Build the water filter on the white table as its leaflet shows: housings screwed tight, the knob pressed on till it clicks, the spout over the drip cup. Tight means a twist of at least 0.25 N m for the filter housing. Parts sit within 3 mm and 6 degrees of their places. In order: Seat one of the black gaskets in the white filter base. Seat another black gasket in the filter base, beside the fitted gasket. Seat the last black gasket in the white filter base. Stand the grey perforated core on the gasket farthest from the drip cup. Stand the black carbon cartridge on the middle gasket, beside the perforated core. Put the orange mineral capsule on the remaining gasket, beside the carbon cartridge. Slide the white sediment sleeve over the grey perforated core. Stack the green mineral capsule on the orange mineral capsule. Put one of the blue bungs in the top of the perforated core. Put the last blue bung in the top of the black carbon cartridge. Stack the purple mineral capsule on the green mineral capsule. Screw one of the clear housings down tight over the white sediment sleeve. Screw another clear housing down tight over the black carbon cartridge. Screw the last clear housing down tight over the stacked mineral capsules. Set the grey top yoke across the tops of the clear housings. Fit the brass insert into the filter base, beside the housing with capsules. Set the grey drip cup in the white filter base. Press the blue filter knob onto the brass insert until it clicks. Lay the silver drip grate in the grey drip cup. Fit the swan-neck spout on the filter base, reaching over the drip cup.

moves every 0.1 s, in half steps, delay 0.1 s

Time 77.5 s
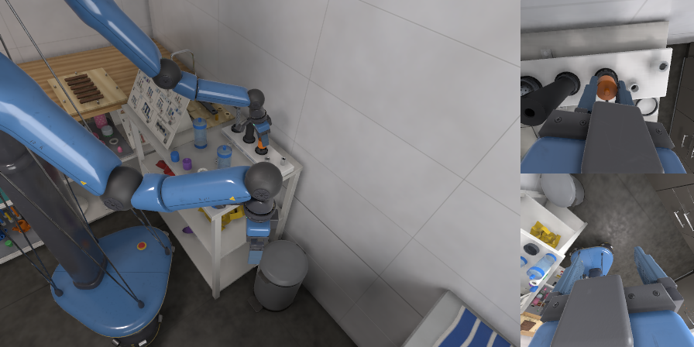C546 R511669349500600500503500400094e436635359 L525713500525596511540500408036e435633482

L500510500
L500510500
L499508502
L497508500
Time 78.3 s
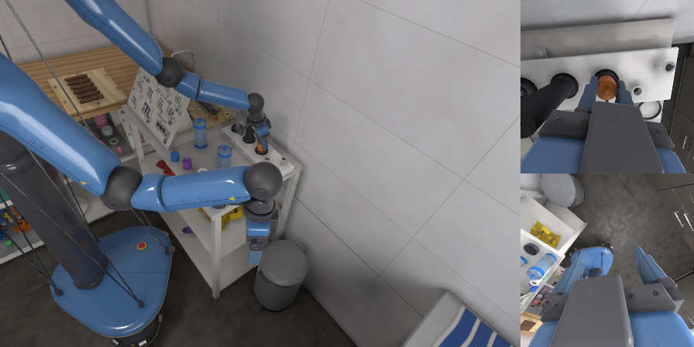C546 R511669349500600500503500400094e436635359 L525718500525596511540500408036e437631483

L498508499
L498508499
L500506500500500500510
L500504500
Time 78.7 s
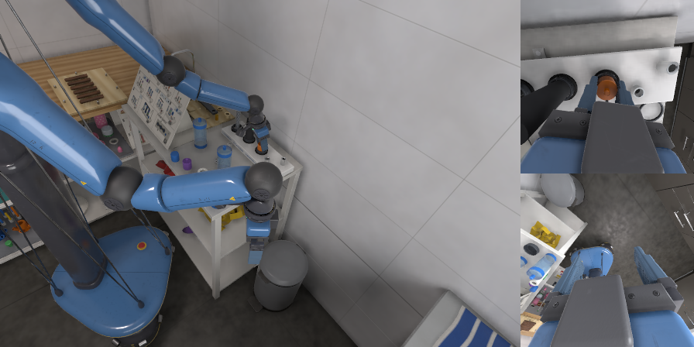C546 R511669349500600500503500400094e436635359 L525720500525596511540500408036e438630483

hold
hold
hold
hold
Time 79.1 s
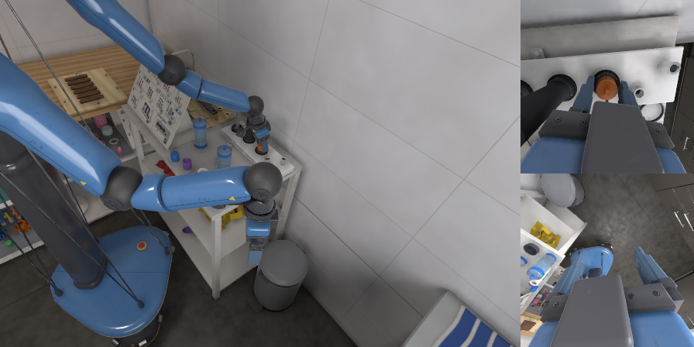C546 R511669349500600500503500400094e436635359 L525720500525596511540500408046e439629483

hold
L497486500
L497470500
L498458499
L494450498500500500506
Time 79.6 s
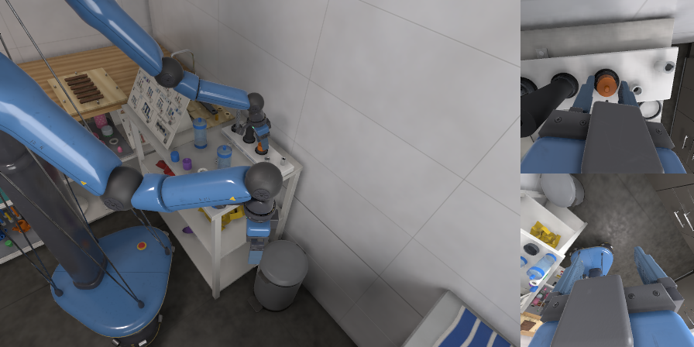C546 R511669349500600500503500400094e436635359 L525716500525596511540500408046e436632483

L480442489499506502500
L465436480499510504500
L448432466498516509500
L437434454497520510500
